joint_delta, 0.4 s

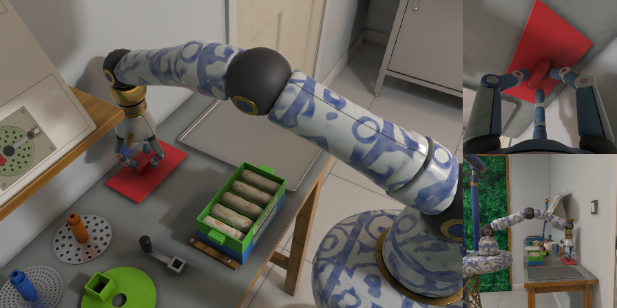R joints -12 62 -21 56 20 66 -6, 678 21 40, 0 -1 -100, 100 -3 0, 40, tips 0 -28 146, 24 14 147, -25 14 146. Torso joints 524. Base. Camera 143 491 754, 37 -59 -72, -85 -52 -1

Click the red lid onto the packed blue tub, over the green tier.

R501511504505502483499478t500510500i490494499m510494500 B500500500
